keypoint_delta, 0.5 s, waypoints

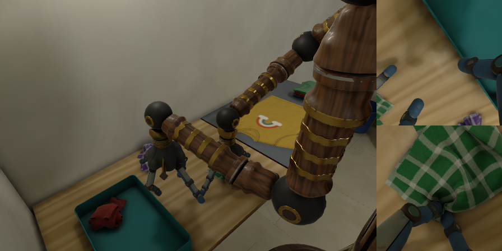R 101 758 719, 0 100 0, 68 0 -73, 0, tips 0 -8 180, 146 0 158, 0 11 181, -145 0 159. L -117 654 604, -1 100 0, -66 0 -75, 85, tips 0 52 179, 146 0 158, 0 -52 179, -146 0 157. Base. Camera 778, -4 57 82, 100 8 0

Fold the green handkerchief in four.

R500500500497501504503501497t500540475i491500508m500446459r510500508 L500500500497500497503500503t500501501i500500500m500500500r500500500 B500500500
